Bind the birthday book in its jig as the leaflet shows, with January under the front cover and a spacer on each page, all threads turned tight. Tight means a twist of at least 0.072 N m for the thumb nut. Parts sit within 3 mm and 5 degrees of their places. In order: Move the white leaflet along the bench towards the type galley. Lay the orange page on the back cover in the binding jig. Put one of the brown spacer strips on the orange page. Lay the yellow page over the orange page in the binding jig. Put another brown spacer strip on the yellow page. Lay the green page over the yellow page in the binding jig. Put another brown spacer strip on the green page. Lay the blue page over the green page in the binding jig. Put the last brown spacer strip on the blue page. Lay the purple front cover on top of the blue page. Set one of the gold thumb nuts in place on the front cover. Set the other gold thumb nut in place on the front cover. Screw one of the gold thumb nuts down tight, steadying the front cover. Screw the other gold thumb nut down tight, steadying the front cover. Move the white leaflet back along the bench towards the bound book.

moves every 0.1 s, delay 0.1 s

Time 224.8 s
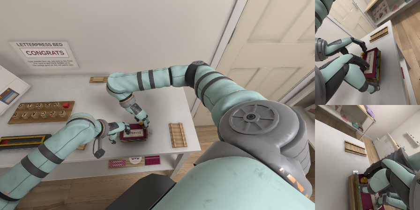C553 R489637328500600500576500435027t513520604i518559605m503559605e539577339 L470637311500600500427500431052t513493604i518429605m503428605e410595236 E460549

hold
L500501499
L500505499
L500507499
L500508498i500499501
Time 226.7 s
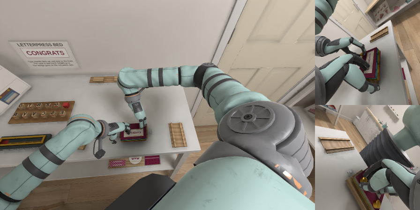C553 R489637328501600501518500402015t513526604i518554605m503552605e551578339 L470638312502600502427502431052t513493604i518429605m503429605e410596236 E460549

R501499499500555501500t501508498i499493498m500498499
R502499499500555501500t502520492i499484494m500494497
R502499499499554501500t504530484i499477490m501490495 Lm501496502
R501500499500554501500t504527487i499481492m501491496e541499484
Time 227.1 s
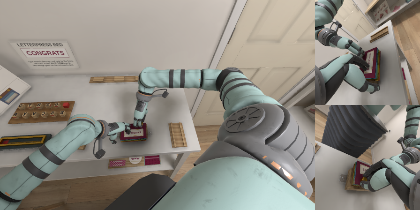C553 R490637328501600500448501415009t512529604i517551605m503551604e566578335 L470638312501600502427502431052t513493604i517428605m503429605e410596236 E460549

R501500499500555500500t504525488i499481492m501490496 Lm501495502
R501501499500555500500t503521490e530497485 Li500498500
R501503499500554500500i502482493m500492497
R501504498500554500500t502517492i503485495m500493497e515526477
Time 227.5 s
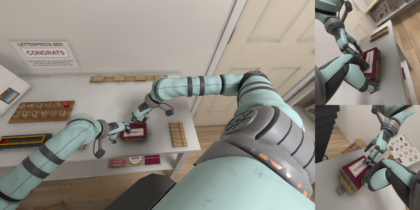C553 R490636328501600500400501492003t514533602i514549604m503550604e584577328 L470638312501600502428502431054t513493604i517426605m504427605e410596237 E460549

R501504498500554500500t501515494i503488496m500495498 L500507499i501500500
R502503499500541501500t502512495i502490496m501497498 Li501501500
R502503499501518500500t501502499i500499499m501501500
R502504498501489499500t501492502i500506501m500506501 Lm500496503
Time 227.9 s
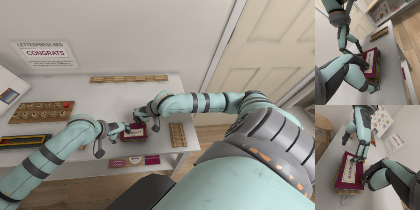C553 R489636328499600500411499546003t513534602i518548604m503550604e584590319 L469638312501600502428502431053t513493604i518426605m504428605e410596237 E460549

R502504498500463499500t500489502i500508501m500506501 Li500502501
R502504500499449499500t500487502i500509501m500507501e495460526 L500506499m500496503
R502503503500445499500t500487502i500507501e486470524
R500499503500445500500t500495501i500503501 Li500501500m500494502
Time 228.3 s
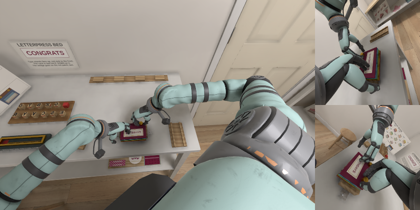C553 R490637328501600500402501481022t513522604i518557605m503557605e582576328 L469638312501600502428502431052t513493604i518428606m504429605e409596237 E460549

R499497501500445500500t500499500i500499500m500499500 L499507498
R499497500499444500500t500502500m500499500
R499498499499444500500 L499506498i500501499
R498498499499443500500 Lm500493502
